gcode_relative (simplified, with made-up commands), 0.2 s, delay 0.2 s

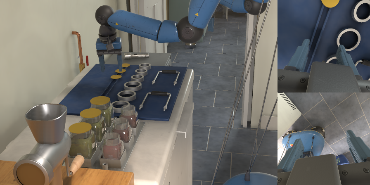R 507 -352 85, 0 0 -100, 0 -100 0, 94. L 531 353 104, 8 -15 -99, -82 -58 2, 60. Base. Camera -558 1522 677, 58 -71 -40, -79 -62 -5

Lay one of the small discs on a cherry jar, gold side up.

T2 G91 G1 X18.4 Y-26.4 Z-6.6 A0.2 B-0.3 C-3.5 S59.9
